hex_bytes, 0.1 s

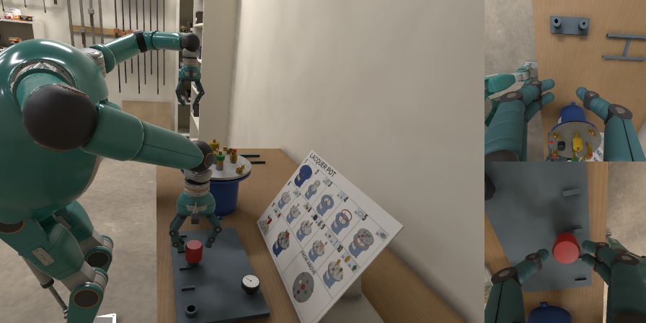R -75 484 642, 1 100 0, -99 1 -16, 51, tips 0 -34 146, 12 33 146, -12 33 147. L -200 259 1288, 1 100 0, 97 -1 25, 33, tips 0 26 146, 12 -24 147, -12 -25 147. Base. Camera 561, 3 37 93, 100 -9 0

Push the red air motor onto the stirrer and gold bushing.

7FF7FF81F800800800983800800800800800800800800800800800800800800800BDE800800800800800800800800800800800800
